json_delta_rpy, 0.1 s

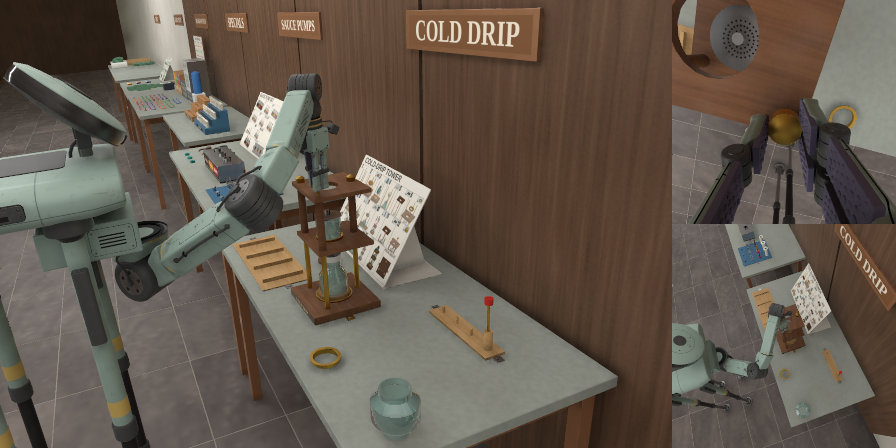R 684 30 410, 5 3 -100, 26 -96 -2, 23. Base. Camera 212 -1287 854, 34 86 -38, 92 -39 -7

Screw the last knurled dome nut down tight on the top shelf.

{"arm": {"position": {"x": 0.3, "y": 0.1, "z": -0.1}, "grip": 0.11}}
